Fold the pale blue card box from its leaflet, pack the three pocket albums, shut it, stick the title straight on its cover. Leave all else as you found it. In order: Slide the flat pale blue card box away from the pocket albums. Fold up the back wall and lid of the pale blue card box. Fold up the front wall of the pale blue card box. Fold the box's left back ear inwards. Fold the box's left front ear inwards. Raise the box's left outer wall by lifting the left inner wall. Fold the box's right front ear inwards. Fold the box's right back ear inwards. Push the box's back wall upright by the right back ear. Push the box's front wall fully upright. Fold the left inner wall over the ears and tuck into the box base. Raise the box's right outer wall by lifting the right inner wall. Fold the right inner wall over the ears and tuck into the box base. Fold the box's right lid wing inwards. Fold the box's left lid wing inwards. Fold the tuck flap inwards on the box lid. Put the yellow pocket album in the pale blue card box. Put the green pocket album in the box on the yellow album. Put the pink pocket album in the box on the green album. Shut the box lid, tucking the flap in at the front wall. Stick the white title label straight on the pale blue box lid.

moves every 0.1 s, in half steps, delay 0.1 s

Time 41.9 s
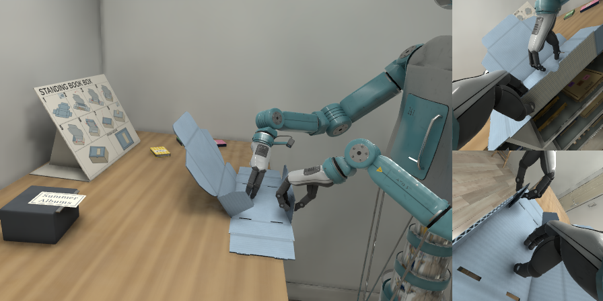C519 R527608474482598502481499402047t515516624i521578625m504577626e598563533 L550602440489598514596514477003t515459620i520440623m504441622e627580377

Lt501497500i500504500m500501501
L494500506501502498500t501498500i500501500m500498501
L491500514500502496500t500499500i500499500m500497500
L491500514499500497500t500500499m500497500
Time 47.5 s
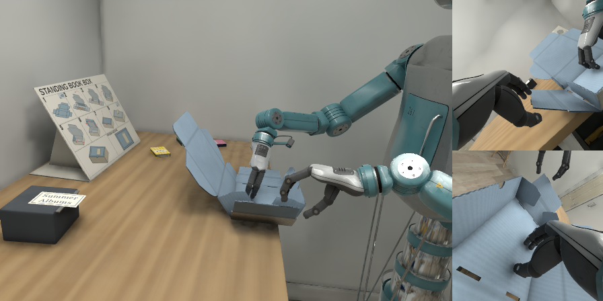C519 R527608474482598502481498402047t515516624i521578625m504577626e598563533 L546584409448585511583553482047t515484624i521422625m504423625e644569352

Ri501500501 L510502495499502494500
Ri501500501 L498502499
hold
L497502501
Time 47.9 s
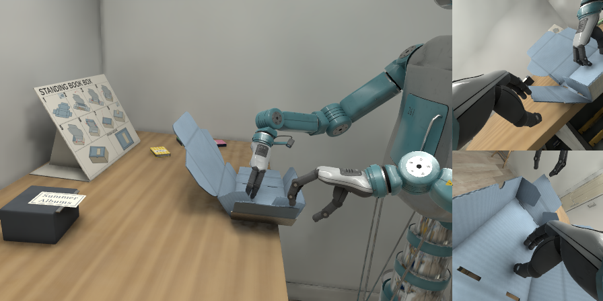C519 R527608474482598502482498402047t515516624i521578625m504577626e598563533 L549585407451587511584550480047t515484624i521422625m504423625e646565348

L503498511500508496500
R504522505t501501501 L509494523499518490500
R504502505 L515492528500524486500
R506476506502502497500 L517492532501526484500
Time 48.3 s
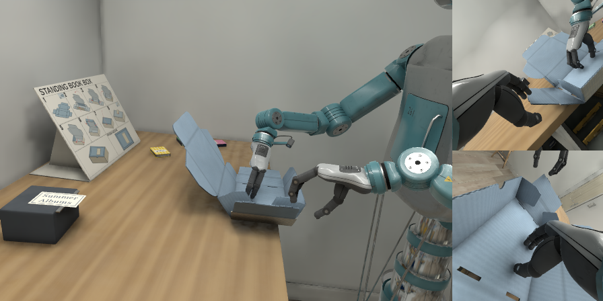C519 R527608474482598502481498402046t515516624i521578626m504577626e598563533 L550584410456589514585546473047t515484624i521422625m504423625e643563345

R514448509501510498500 L517492532501528484500
R525430513500522500500t500499500 L519492533501528484500
R537436516499530497500 L519492531501526484500
R541446521499534497500t499499499i499500499 L516492531500526486500
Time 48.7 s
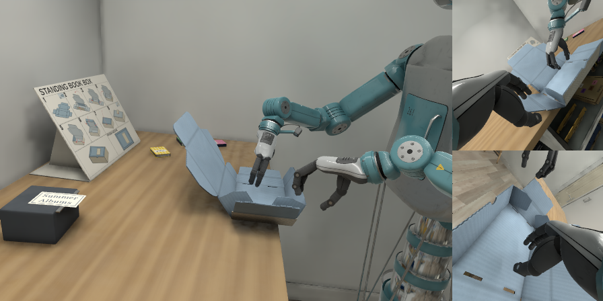C519 R531597477483599504471499404046t516516625i522578626m504577626e600563538 L555582417471593522583536457047t515484624i521422625m504423625e634556339

R537456528496534495500 L500498533492526490500
R529464533493534493500 L480504539484528495500
R520476539489532488500 L468506546481528500500
R513484546485530486500 L466508547477530502500
